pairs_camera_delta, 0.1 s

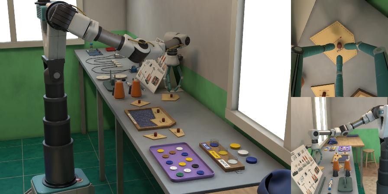R 149 -44 2529, 0 95 30, 29 28 -91, 25, tips 0 -19 200, 17 10 199, -16 9 199. Base. Camera 758, 0 -96 -30

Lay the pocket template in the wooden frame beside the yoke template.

position x=+0 y=+6 z=+2 rotation rx=+0.1 ry=+0.0 rz=-0.1 grip=-1 thumb thumb_x=+0 thumb_y=+0 thumb_z=+0 index index_x=+0 index_y=+0 index_z=+0 middle middle_x=+0 middle_y=+0 middle_z=+0 | base forward=+0 left=+0 turn_left=+0.0
